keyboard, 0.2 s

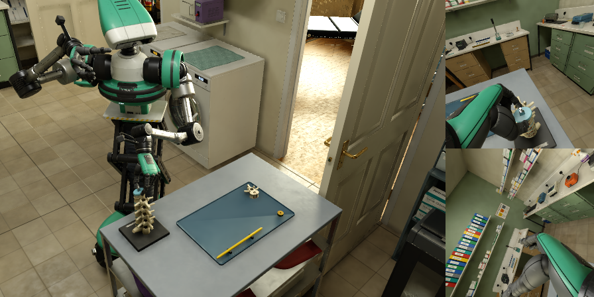R -376 489 1204, 94 -10 -32, -29 24 -93, 96, tips 15 -12 123, 21 106 124, 4 106 125, -13 107 122, -28 104 102. L -271 970 1138, -30 92 -27, -68 -1 73, 16, tips 15 -26 124, 15 -69 125, 6 -45 63, -11 -43 56, -22 -42 51. Base. Camera 1190, 3 56 83, 100 -5 0

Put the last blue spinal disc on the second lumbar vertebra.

L> f8 x15
